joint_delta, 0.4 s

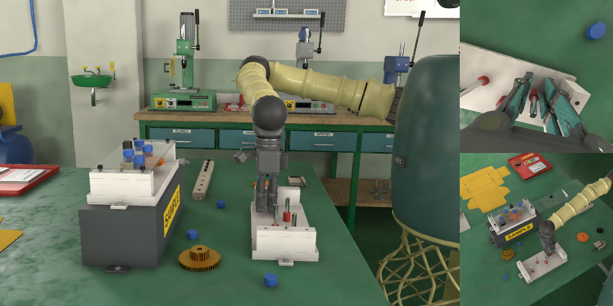R joints 102 24 80 116 98 81 -83, 581 73 894, -1 0 -100, -12 -99 0, 24. Torso joints 551. Base. Camera 761 1029 1271, -9 -97 -25, -100 8 2

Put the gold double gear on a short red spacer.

R507501505500508504499504 B500500500
